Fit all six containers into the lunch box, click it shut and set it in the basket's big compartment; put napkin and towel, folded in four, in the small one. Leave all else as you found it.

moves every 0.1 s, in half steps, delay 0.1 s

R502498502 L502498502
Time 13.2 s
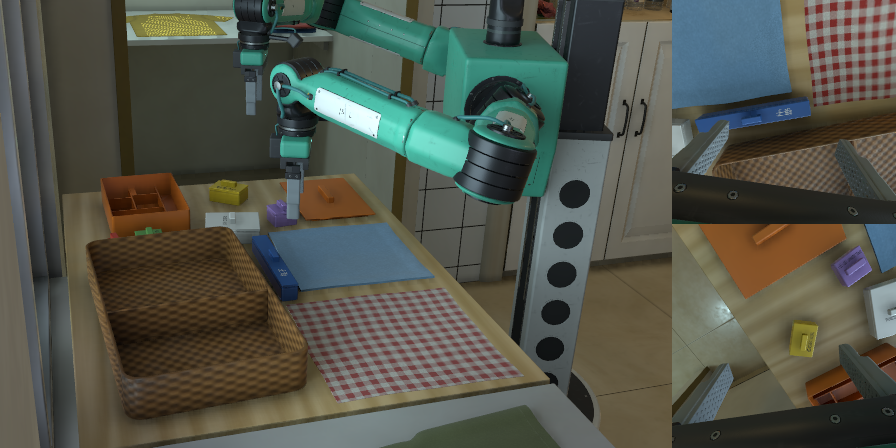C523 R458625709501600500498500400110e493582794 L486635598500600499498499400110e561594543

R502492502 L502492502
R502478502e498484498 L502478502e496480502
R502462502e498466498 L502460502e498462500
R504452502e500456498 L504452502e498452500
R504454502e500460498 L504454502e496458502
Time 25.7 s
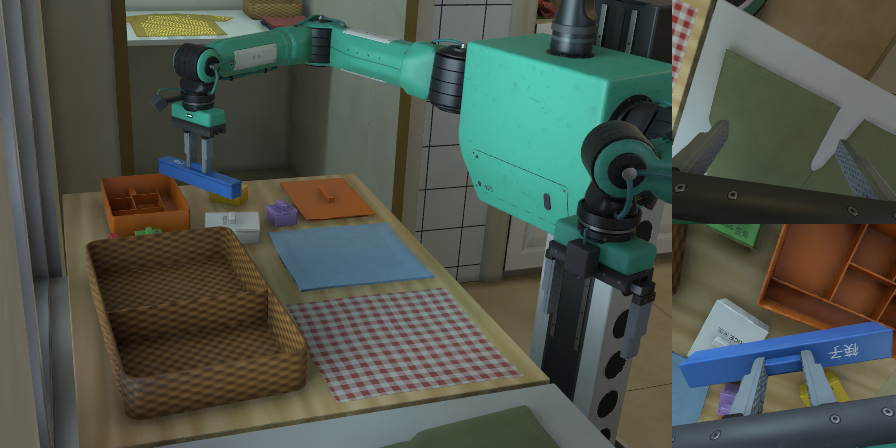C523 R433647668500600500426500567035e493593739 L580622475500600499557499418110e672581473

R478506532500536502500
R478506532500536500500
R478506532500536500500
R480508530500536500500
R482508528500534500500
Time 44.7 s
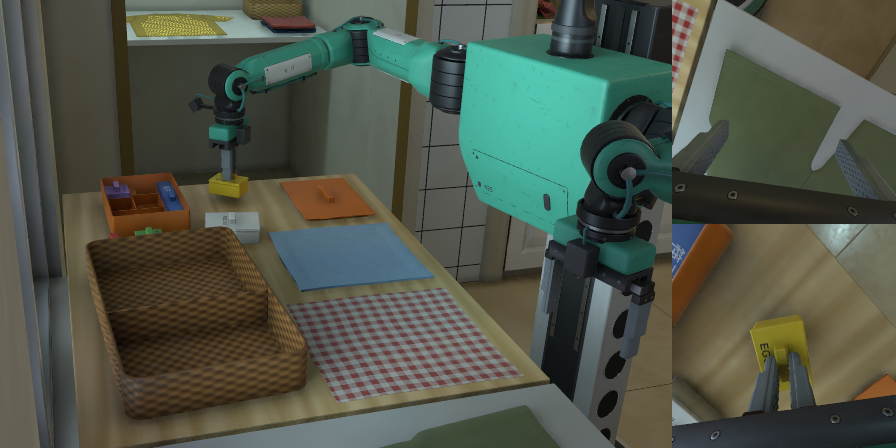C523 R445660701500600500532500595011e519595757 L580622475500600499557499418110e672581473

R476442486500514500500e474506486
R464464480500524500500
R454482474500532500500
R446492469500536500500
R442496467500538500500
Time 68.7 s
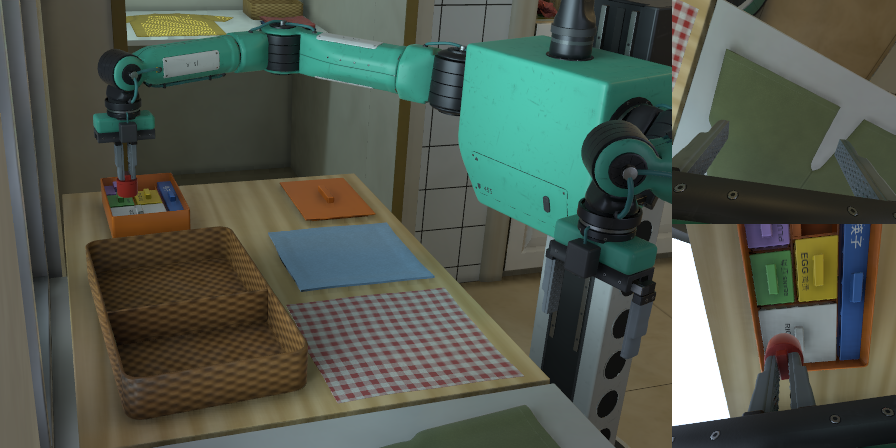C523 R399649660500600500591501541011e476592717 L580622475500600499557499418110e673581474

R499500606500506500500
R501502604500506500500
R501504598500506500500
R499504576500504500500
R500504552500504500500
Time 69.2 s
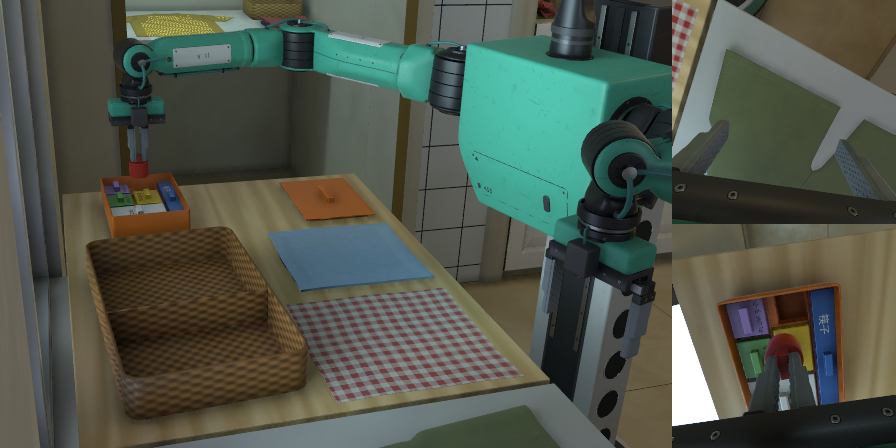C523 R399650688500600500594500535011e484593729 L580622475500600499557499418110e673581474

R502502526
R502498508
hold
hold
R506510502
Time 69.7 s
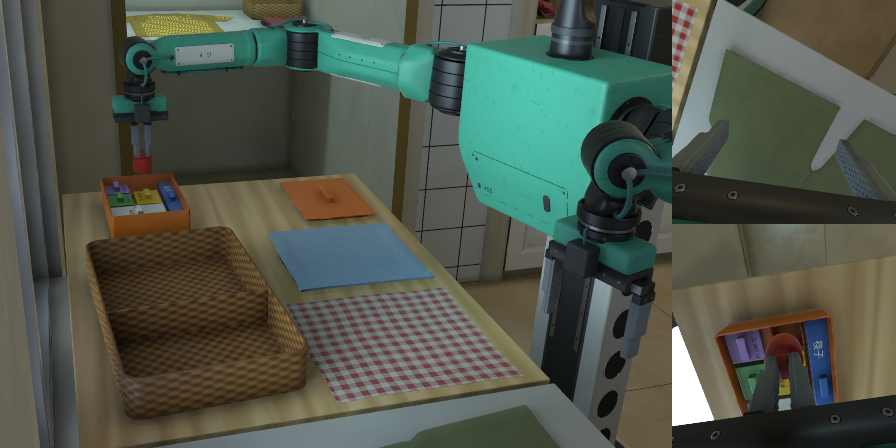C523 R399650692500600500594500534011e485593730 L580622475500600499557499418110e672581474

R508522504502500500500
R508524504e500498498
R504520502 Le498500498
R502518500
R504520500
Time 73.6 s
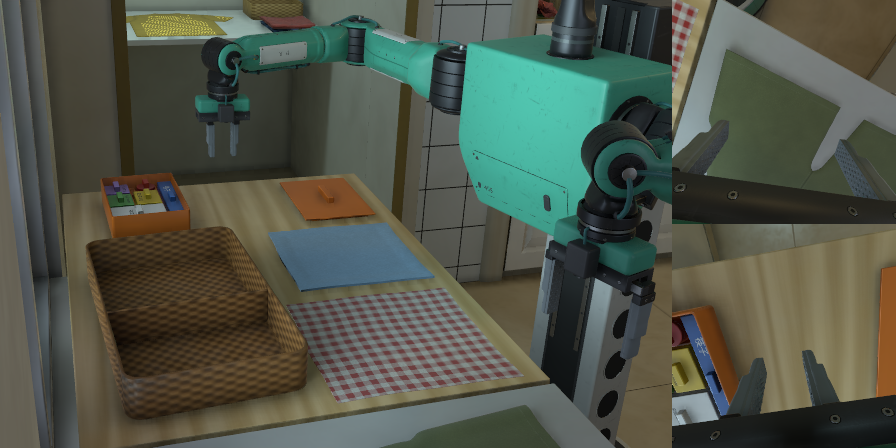C523 R448650699499600501595501532038e520596758 L580622475500600499557499418110e672581474

R612496515e586506535
R612498515498502498500e592510531
R614498515
R612498515
R612498515500502498500e600506515
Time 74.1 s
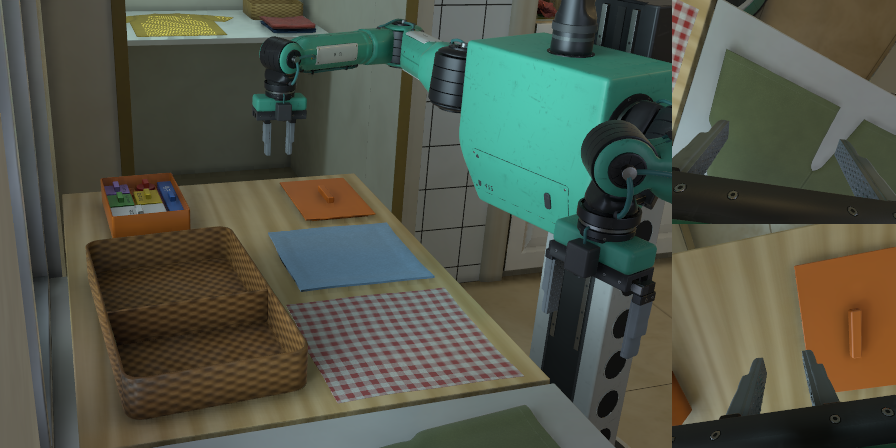C523 R478649704499600500595501531038e547598767 L580622475500600499557499418110e672581473

R610496513e602510509
R598498513e600506505
R576498511e578504499
R548498506
R522500504
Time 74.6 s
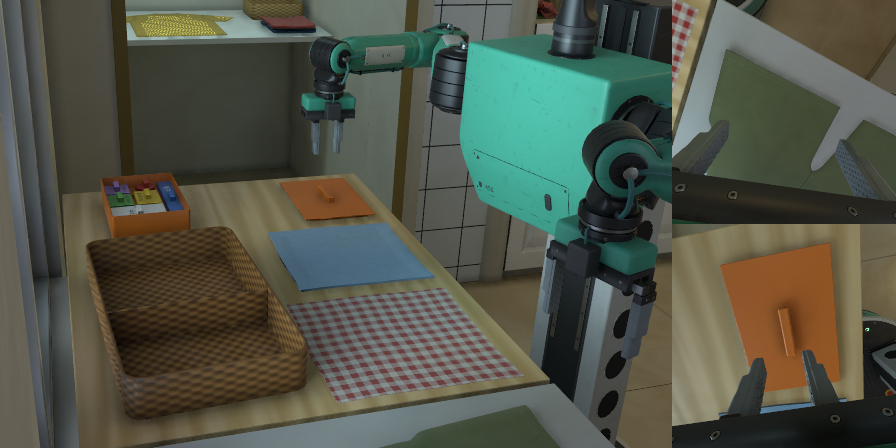C523 R500648706499600500595501531038e570600768 L580622475500600499557499418110e672581473

hold
hold
hold
hold
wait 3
R500520502500500500490
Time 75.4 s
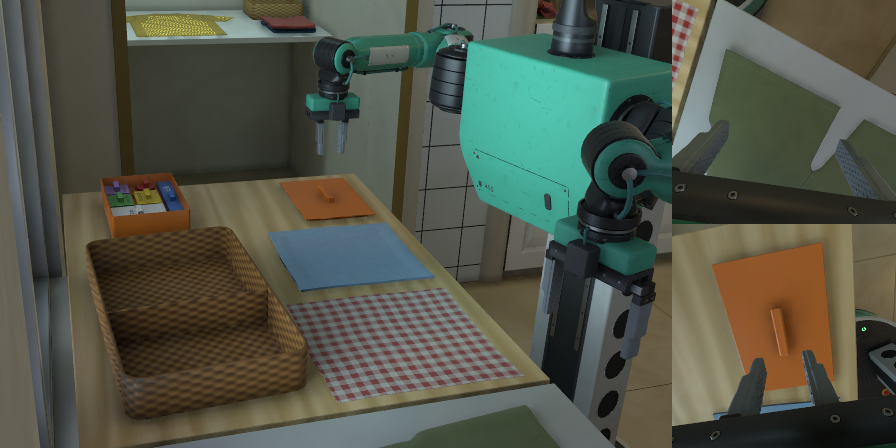C523 R501648706500600500595500531038e571600768 L580622475500600499557499418110e672581473

R498544502
R498558500e496504500
R496564498e490510500
R496564498
R498560500
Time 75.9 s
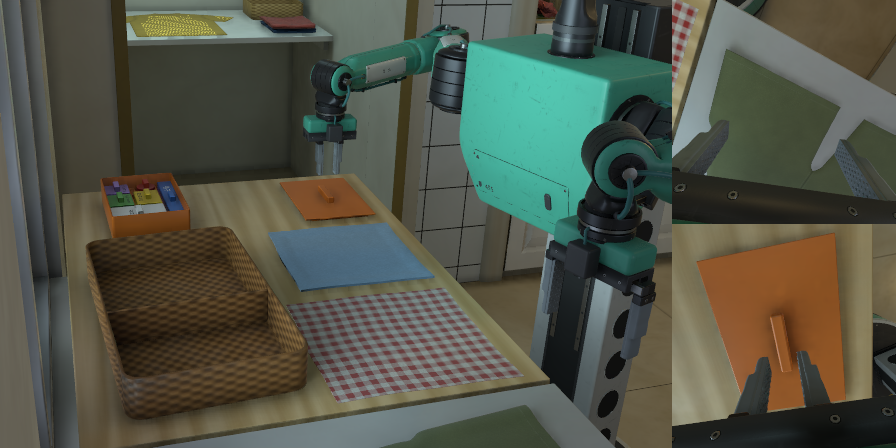C523 R500664706500600500595500531028e569600768 L580622475500600499557499418110e672581473

R500548500
R500536500
R500528500e492504500
R502524500e500508502
R502514502
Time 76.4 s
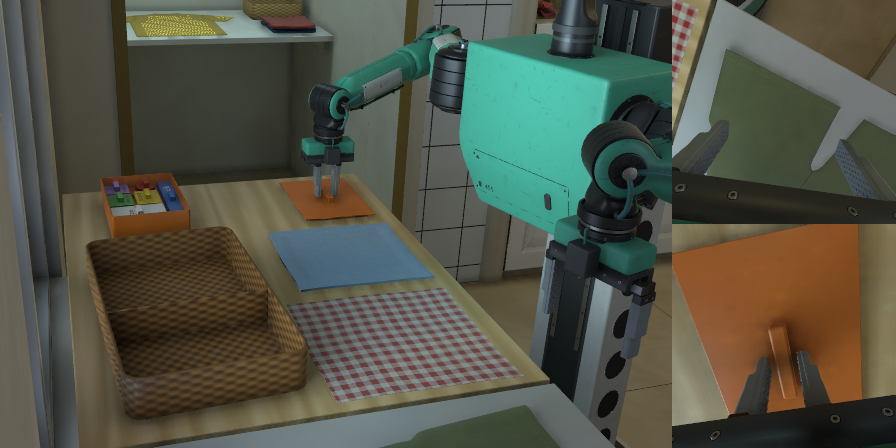C523 R500675706500600500595500531028e566600768 L580622475500600499557499418110e672581473

hold
hold
hold
R502502502500500500472
hold
hold
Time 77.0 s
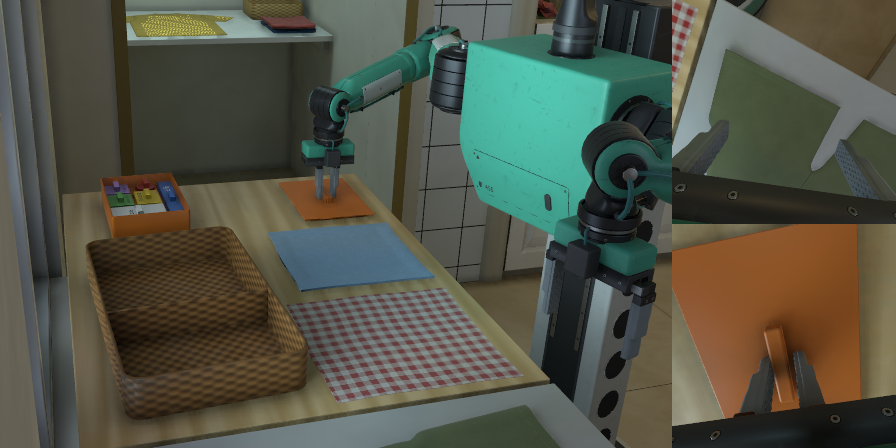C523 R500675706500600500595500531015e566601768 L580622475500600499557499418110e672581473

hold
R500492502
R500470502
R500444500
R498424498e508500500
R484422494e488504502
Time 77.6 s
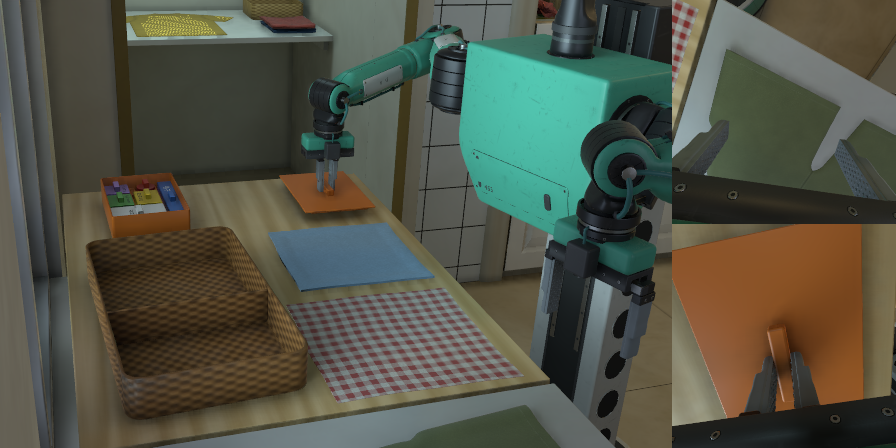C523 R499667706500600500595500531015e568600768 L580622475500600499557499418110e672581473

R464432488e454500502
R438450479e422500501
R416466471e396498495
R406476465500498500500e384492487
R404478463e388490481
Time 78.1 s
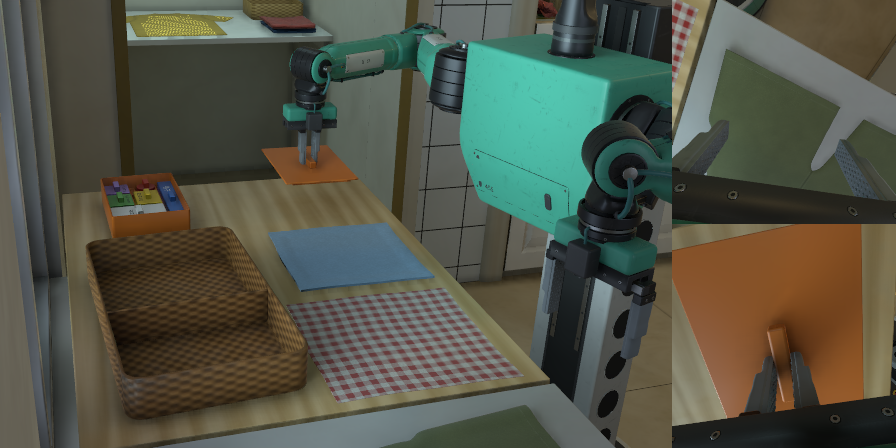C523 R483652700501600500595499531015e545599766 L579622475500600499557499418110e672581473

R404476465500498502500e394494473
R404476465e398490467
R404478465500498502500e404488463
R404480465e408488459
R406484465500498502500
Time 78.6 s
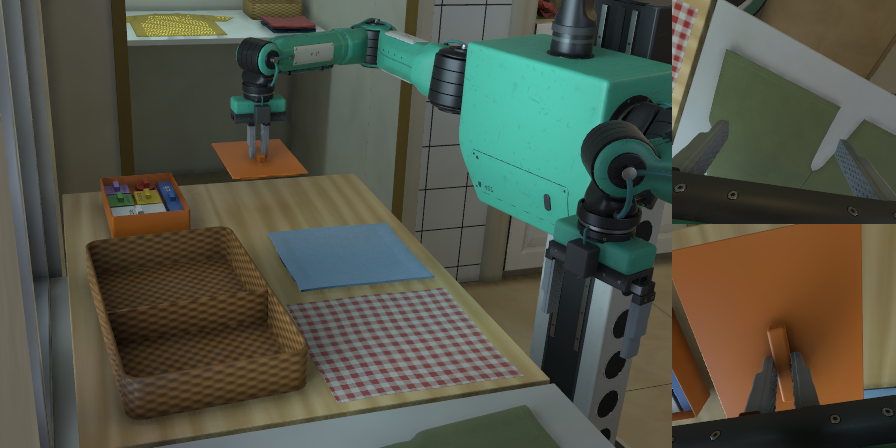C523 R456647690501600500594499533015e517596757 L579622475500600499557499418110e672581473

R408490465
R420496471500498502500
R440500479
R466500490
R488500496
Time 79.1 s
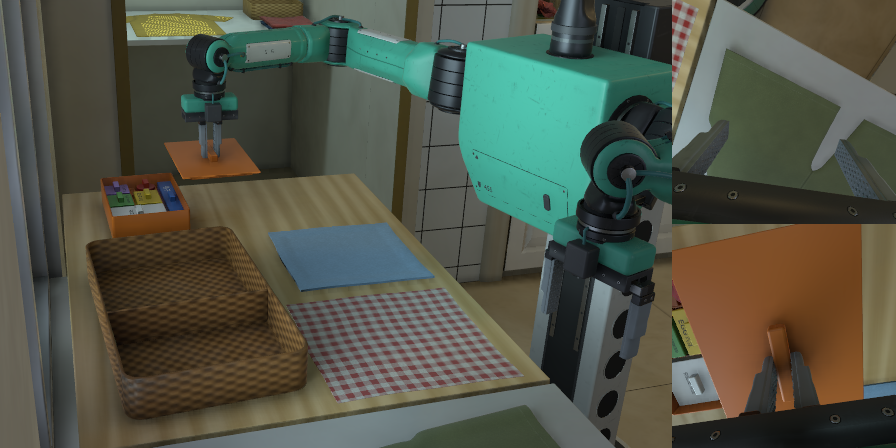C523 R435646682500600500594500534015e502594747 L579622475500600499557499418110e672581474

R500498500
hold
hold
R484504494
R462510486
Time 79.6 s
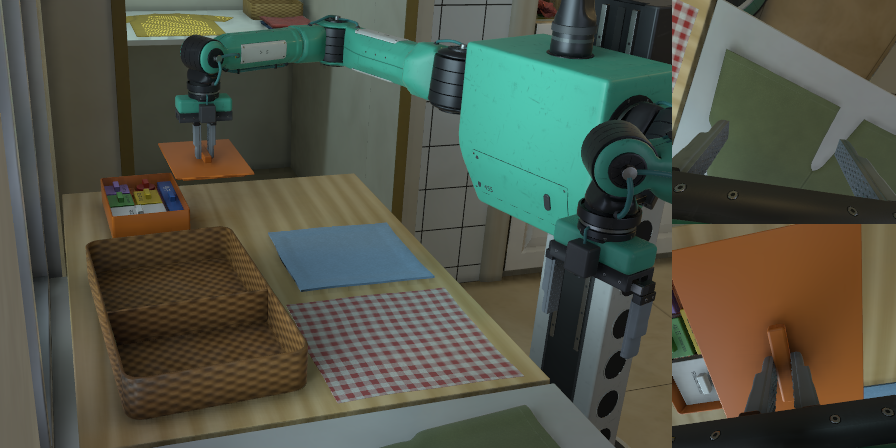C523 R434646682500600500594500534015e501594746 L580622475500600499557499418110e672581474

R442518479
R428522473
R420524471e441496437
R420524471e443496435
R430522475e453498440
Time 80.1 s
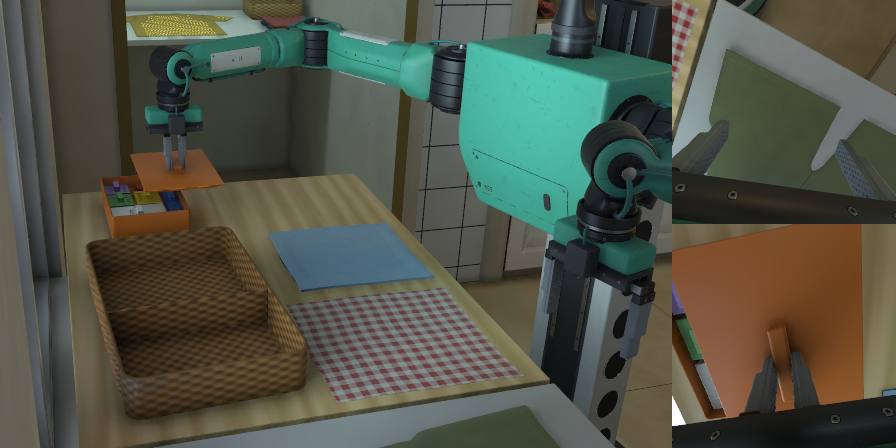C523 R415652675501600500594499534015e486593732 L579622475500600499557499418110e672581474

R442520479e460500448
R462518488
R484518494
R496520500
R500522500
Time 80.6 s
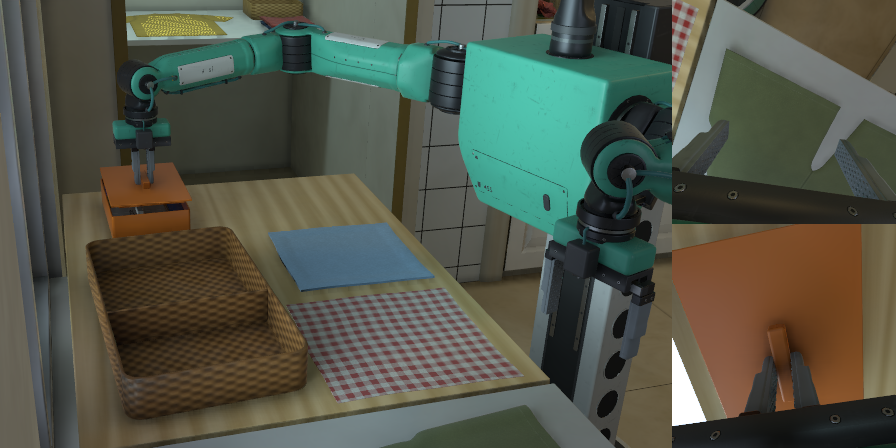C523 R404659671500600500594500534015e480594724 L579622475500600499557499418110e673581474

R502520500
R502518500
R502516502
R502524502
hold
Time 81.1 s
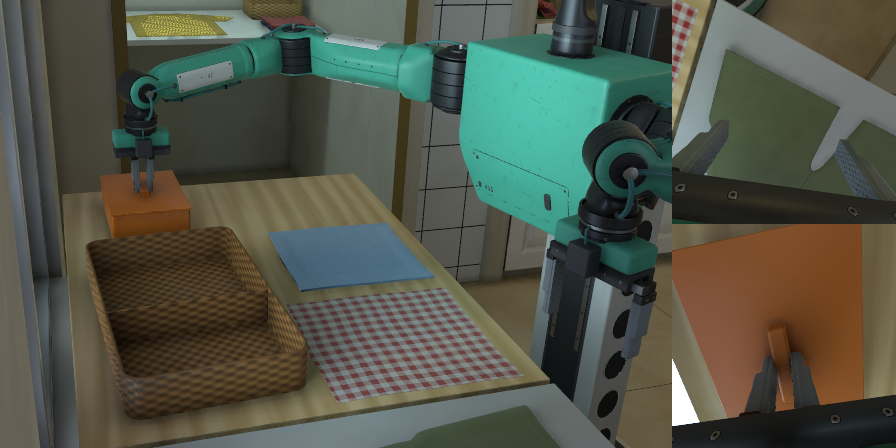C523 R404662671500600500594500534015e480595723 L580622475500600499557500418110e672581474

hold
hold
R504510502
R504498502
R504484502
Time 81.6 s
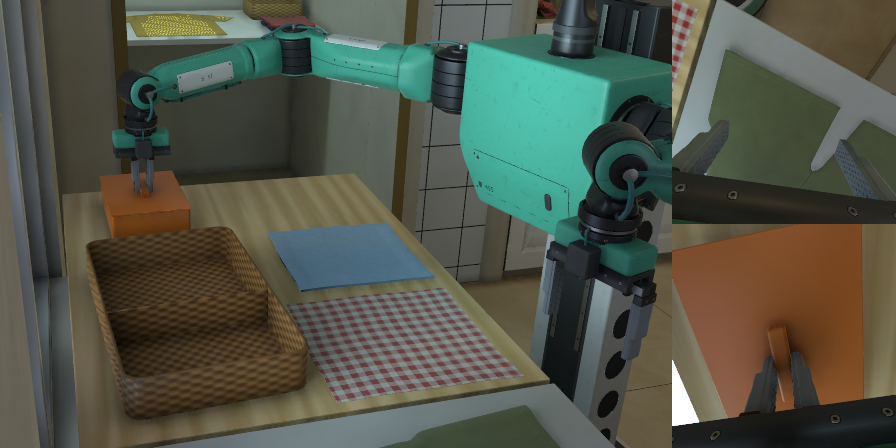C523 R404663671500600500594500534015e480595724 L579622475500600499557499418110e672581473

R504468502
R504444500
R504426498
R504414494
R506416490
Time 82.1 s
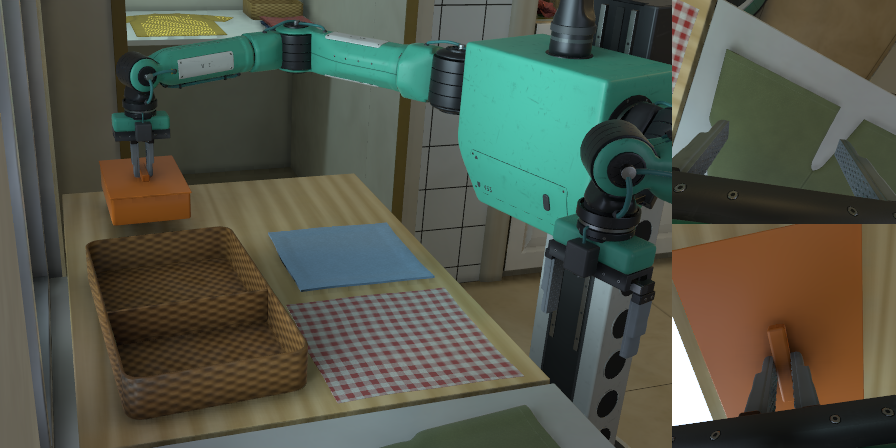C523 R404649671500600500594500534015e481592725 L579622475500600499557499418110e673581474

R512432472
R522452452
R533472430e486486478
R539484414e482486470
R545490404500498500500
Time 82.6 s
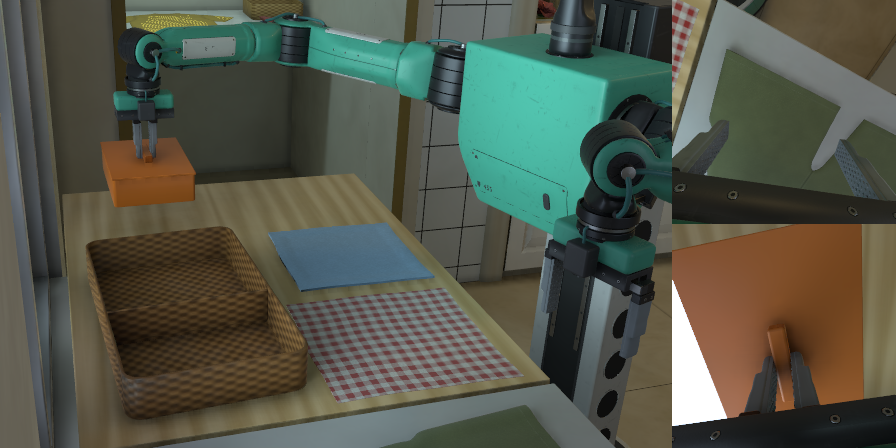C523 R410639656500600500594500534015e478589720 L579622475500600499557499418110e673581474

R545492402
R545492404
R547494404
R545492404
R545492402498498500500
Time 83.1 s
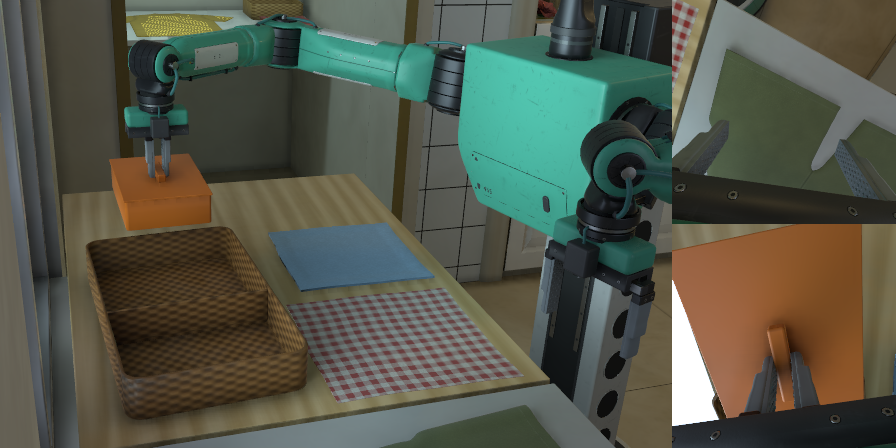C523 R422639629500600501594500534015e472588708 L579622475500600499557499418110e672582474

R545492402e477492440
R545492404500498502500e477488432
R545492404e479490428
R545494406e481498426
R543492406e483496422
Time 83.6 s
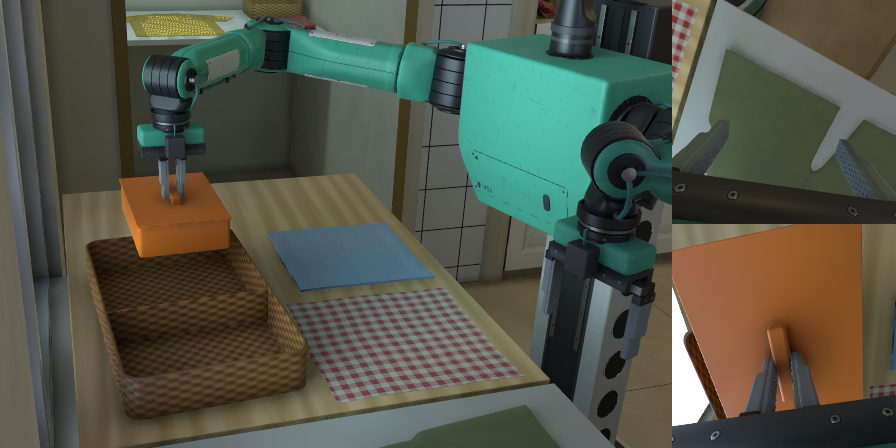C523 R434639602500600500594500535015e466586690 L580622475500600499557499418110e673581474

R541492414e487496424
R533492434498498500500e493492442
R522492456
R510492480
hold
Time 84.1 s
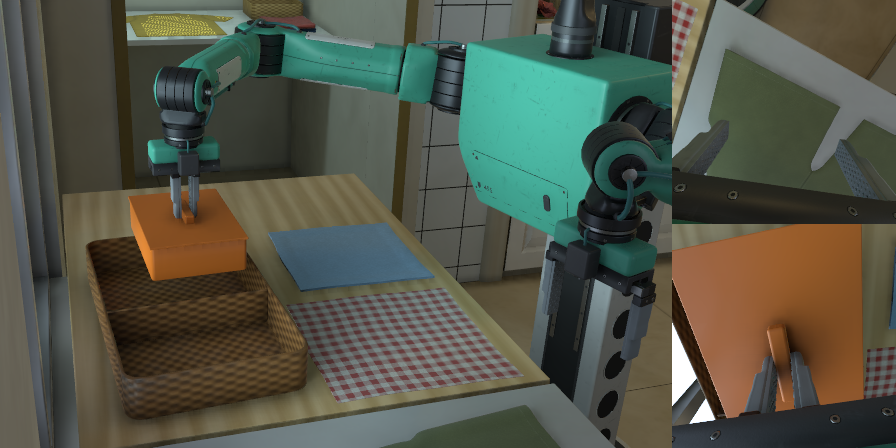C523 R441639586500600500593500536015e464585677 L580622475500600499557499418110e673581474

hold
hold
R502492502
R504496500
R506508494
R506518492
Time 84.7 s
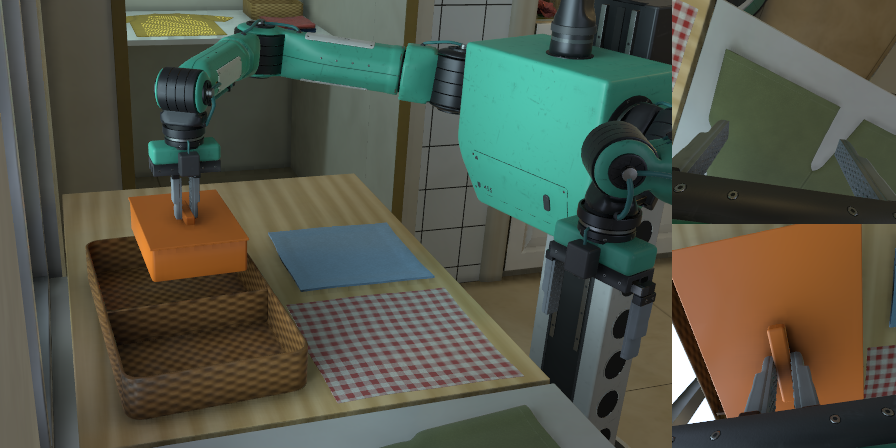C523 R441640586500600500593500536015e464586677 L580622475500600499557499418110e673581474

R504520496
R502518502
R502520502
R502522502
R502526502
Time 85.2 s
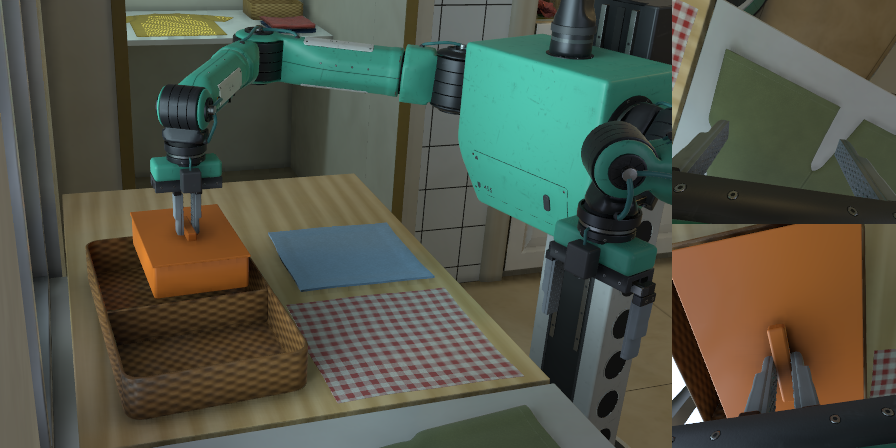C523 R442648584500600500593500536015e464589676 L580622475500600499557499418110e673581474

R502530502
R502534502
R502530502
R500522502
R500514502
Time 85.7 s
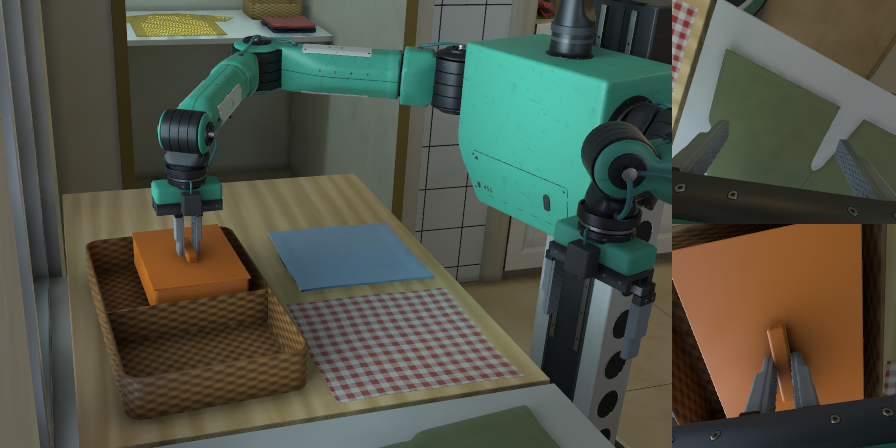C523 R442658584500600500593500536015e463594676 L580622475500600499557499418110e673581474

R502510502
R504508502
hold
hold
hold
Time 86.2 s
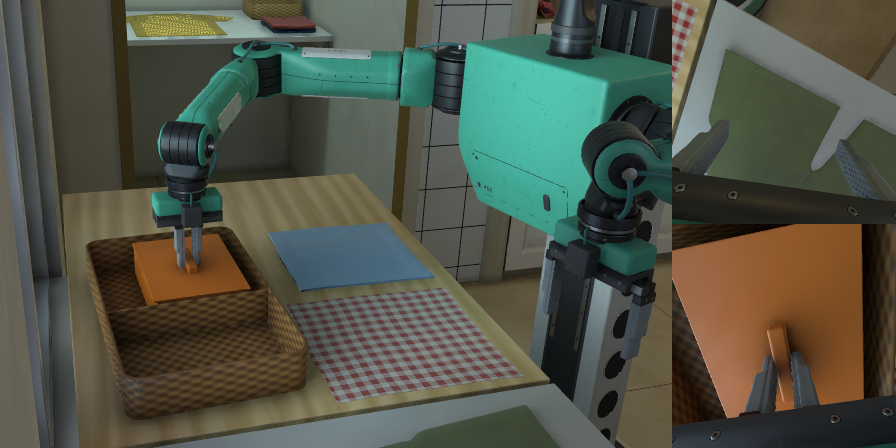C523 R442661585500600500593500536015e463595675 L580622475500600499557499418110e673581474

R500498502
R500500502
hold
hold
R500494502500500500500
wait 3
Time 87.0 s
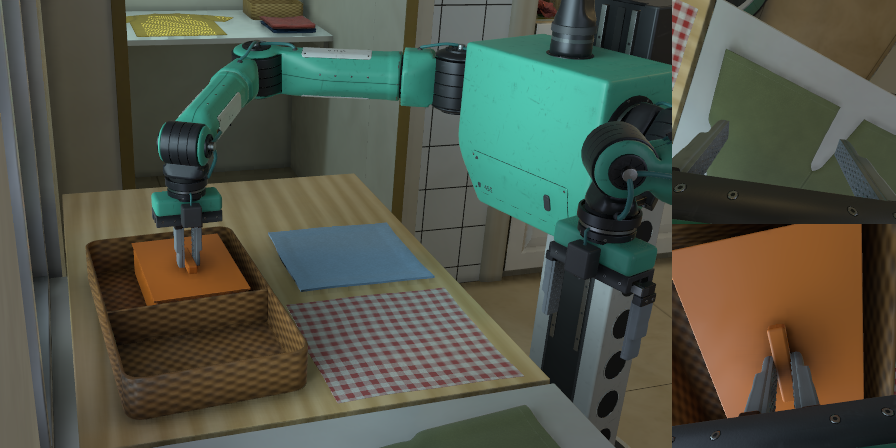C523 R442661585500600500593500536015e463595675 L580622475500600499557499418110e673581474

R502492502
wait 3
R502492502500500500517 L500500504500502500460
R502498502 L494506514500512500460
R502498502 L484514526500524500460
R500484502 L478518532500532500460
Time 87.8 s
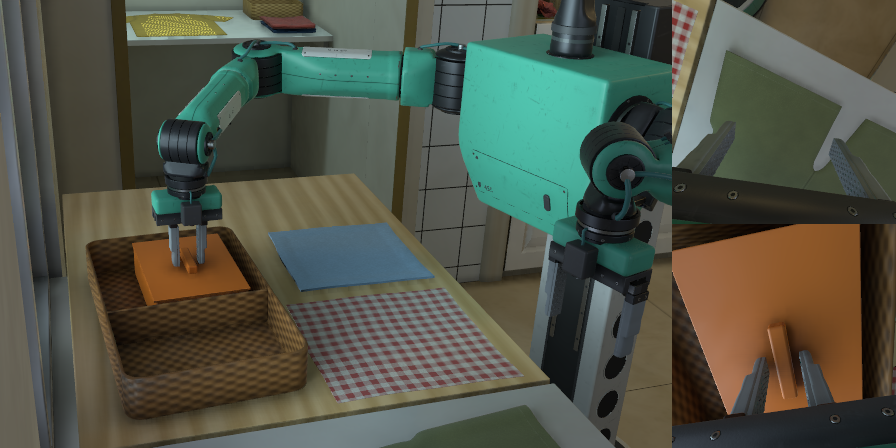C523 R442661585500600500593500536032e463595675 L579623477500600500551500414076e671581473

R500464502500500502512 L476520534500536500475
R510450504500498502500 L476520536500536502500
R516446504500494500500 L476520536500536502500
R520462504500480500500 L476520536500536500500
R520482502500468500500 L476520536500536500500
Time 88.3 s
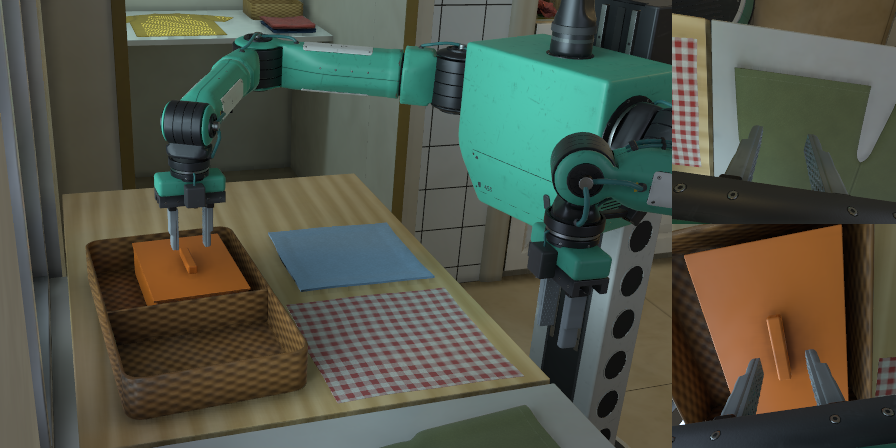C523 R444650585500600500592500540044e464590677 L572630486500600500519500402044e663578471

R522494502500464500500 L476520536500534500500e464488492
R528496502500462500500 L476520536500534502500e464484494
R530498504500462500500 L478520536500536502500
R532500504500462500500 L478520536500536500500
R532502502500462498500 L476520536500536500500
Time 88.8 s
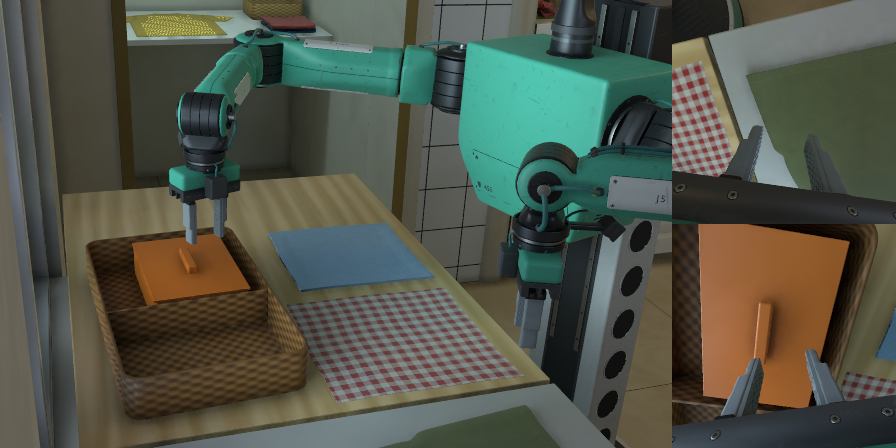C523 R451649585499600500572501569044e464590678 L565636495500600500485500401044e653576469

R530500502500462498500 L476522536500536500500
R530500504500462500500 L476522536500536500500
R532500504500462500500 L476520536500536502500
R532500502500462500500 L476520534500534502500e454494498
R532500502500462500500 L476522534500534500500e452494498
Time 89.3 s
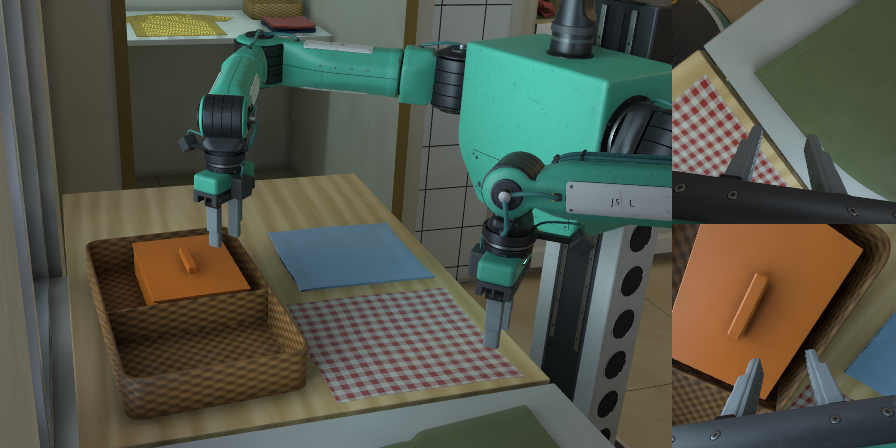C523 R459650585500600500542500591044e464591679 L558642505500600499452499412044e642575467

R530500502500464500500e500496498 L476522536500536500500e450500498
R530500502500464500500 L478520536500536500500e450500500
R532500502500462500500 L478520534502536500500e454500500
R532500504500462500500 L476520534502534502500
R532500504500462500500 L476520534500536502500
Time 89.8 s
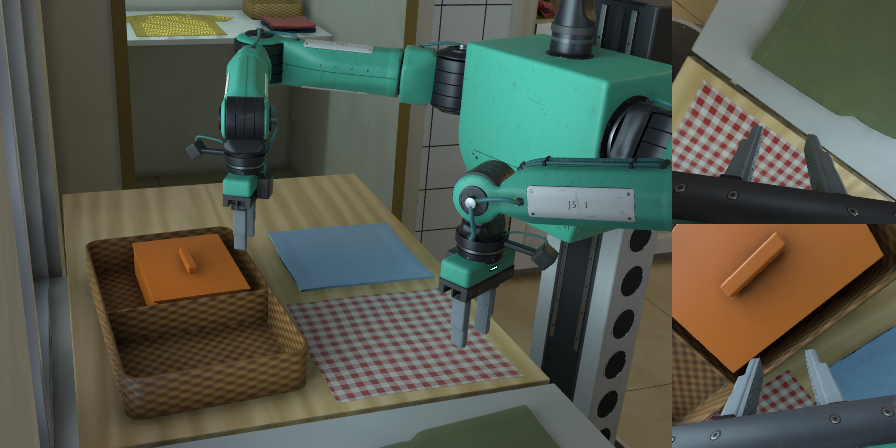C523 R468650586500600500507500600044e464590679 L551649514500600500426500433044e629575467

R532500502500462500500 L476522536500536500500
R532500502500462500500 L476522536500536500500
R530500502500464500500 L478522534500534502500
R534500502500464500500 L480518532500532502500e452502510
R538500502500462500500 L484514526500526500500
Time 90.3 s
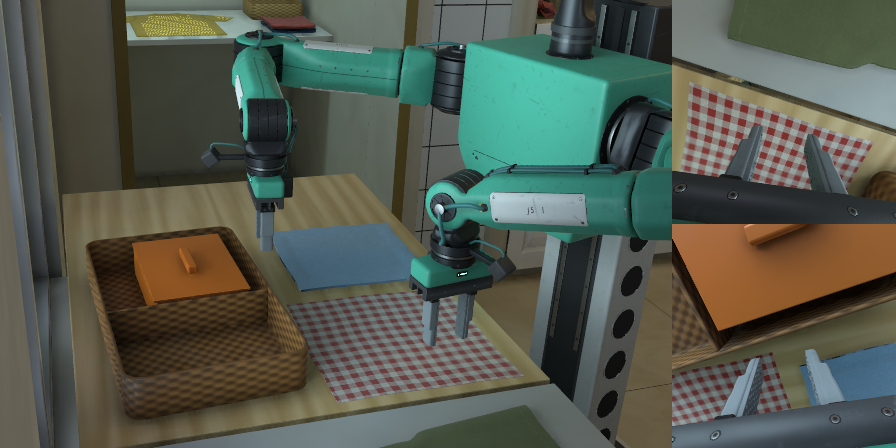C523 R476651586500600500471500596044e464591679 L544655523500600500408500462044e615576469

R540500504500462500500 L490506514500516500500
R542502502500462500500 L498502506
R542502502500462500500
R542500502500462500500e500496486
R542500502500464500500
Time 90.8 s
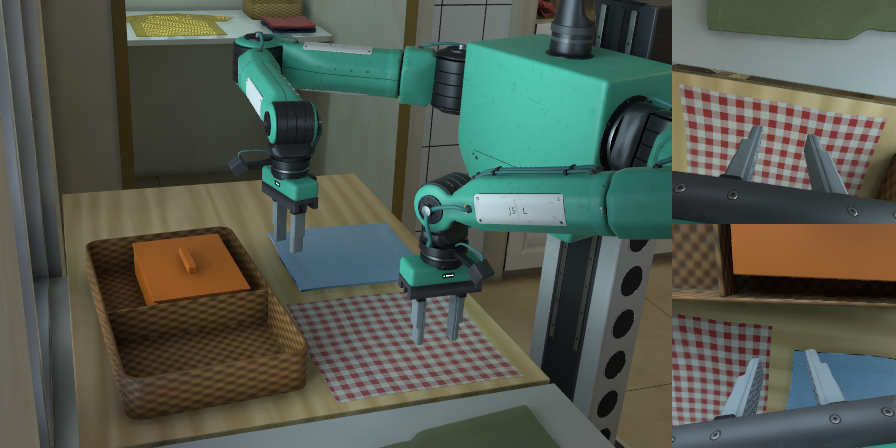C523 R487651587500600500439500579044e464591677 L542657526500600500404500472044e612577469

R542500502500464500500
R542500502500462500500
R542502504502462500500
R542502504502462500500
R542502502500462500500
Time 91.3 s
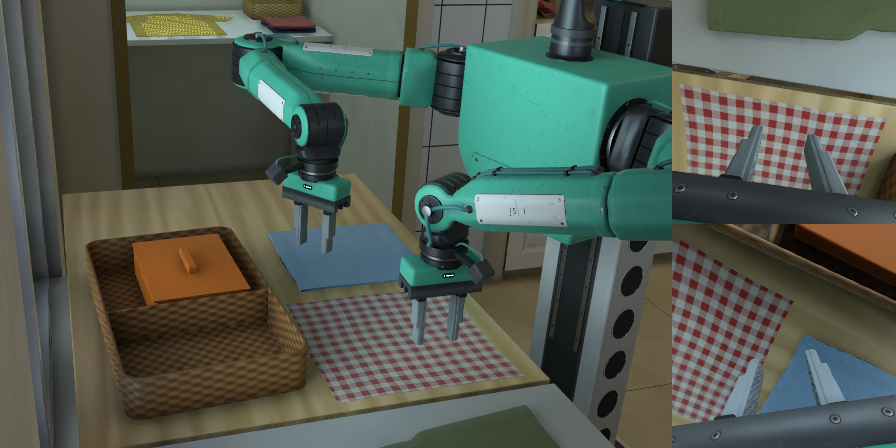C523 R498652587500600500414500552044e463591673 L542657526500600500404500471044e612577469

R542502502500462500500
R542502502500462500500
R540504502500464500500
R540504504500464500500e500496480
R540506504500462498500
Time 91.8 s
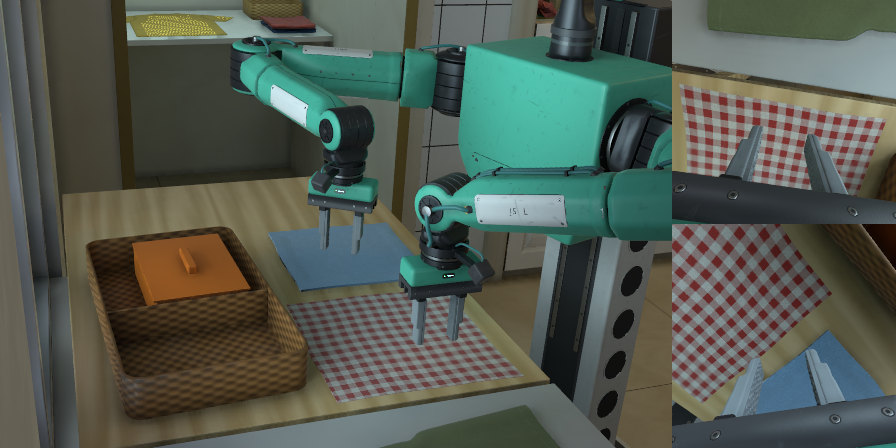C523 R509653588500600500402500518044e463591668 L542657526500600500404500471044e612577469

R540506502500462500500
R540508502500462500500
R540510502500464500500
R538512504500466500500
R532510504500468500500
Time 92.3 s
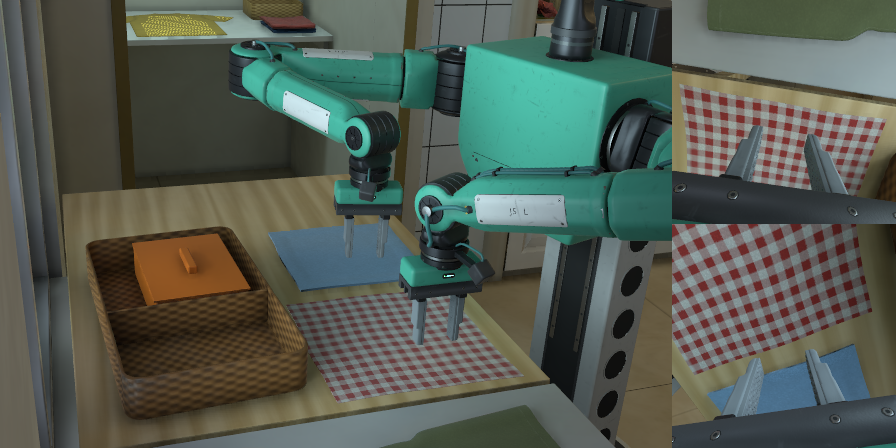C523 R520656588500600500402500482044e463593661 L542657526500600500404500471044e612577469

R520504502500482500500
R508500502500494500500
hold
hold
hold
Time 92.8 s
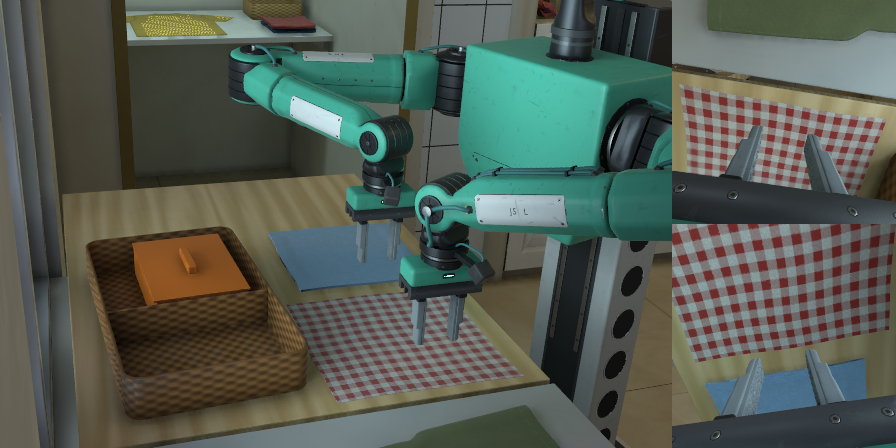C523 R523657589500600500404500471044e464594659 L542657526500600500404500471044e612577469

hold
hold
L502496502
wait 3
R502522502 L502520504
R504544504 L502544508
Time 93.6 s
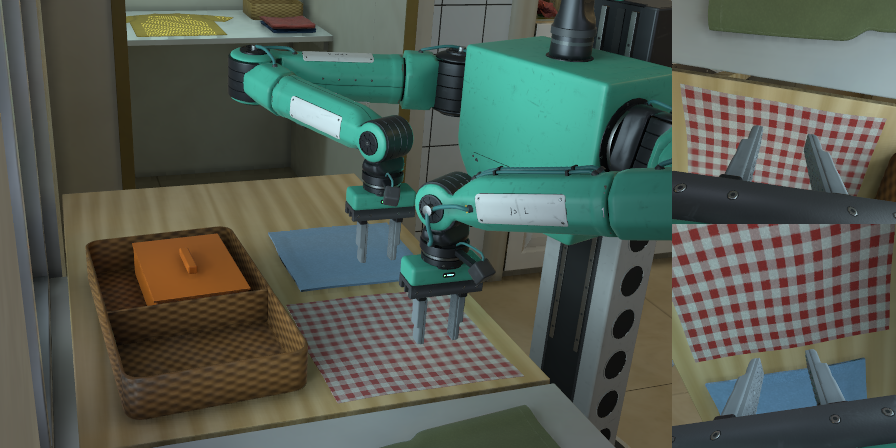C523 R524659589500600500404500471044e464595659 L542658526500600500404500471044e612578469

R504562504 L502562510498498500500
R504568502 L504568510
R504558502 L504558510500500502500e484528500
R504540502 L504540506
R502528502 L502528504
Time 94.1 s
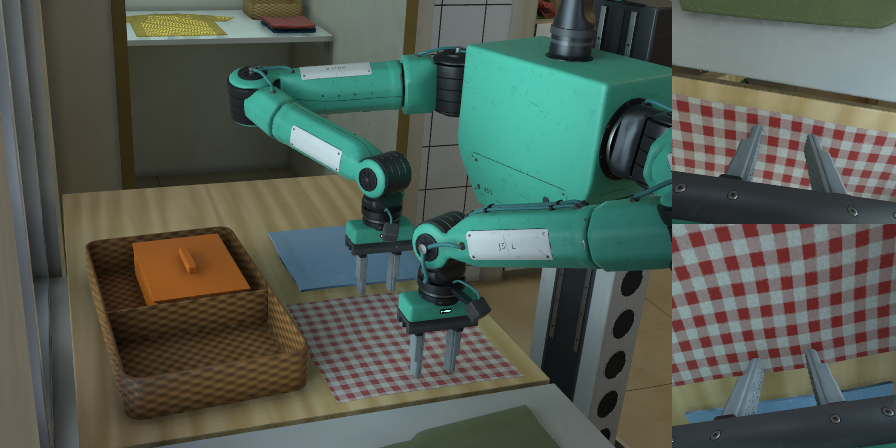C523 R524674589500600500404500471044e464605658 L543674528500600500404500471044e607585469

R502522502 L502522502
R502512502
L502508500
R500502500
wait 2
L502506500
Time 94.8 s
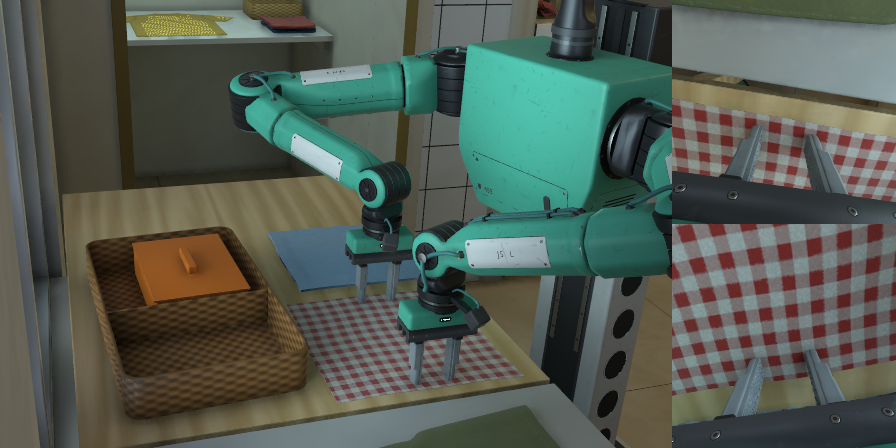C523 R525677589500600500404500471044e464607658 L543676528500600500404500471044e607587469

R500502500500500500490 L502504500500500500490
R500502500498500500490 L502504500500498500490
R500502502498500500490 L500502502500498500494
R500502502500498500493
R500502502500498500490 L502502502500500500492
